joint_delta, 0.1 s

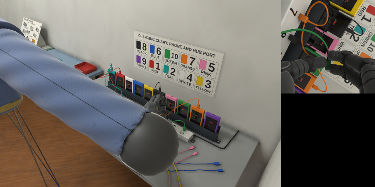R joints 52 69 -107 113 46 -23 36, 749 -386 1006, 95 21 -23, 11 46 88, 2, tips 0 -14 158, 15 8 161, -15 14 160. Torso joints 912. Base. Camera 39 -950 1661, 58 61 -54, 73 -69 1

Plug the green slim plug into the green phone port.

R463487536475548523722498t500511494i500490494m500491495 B500500500
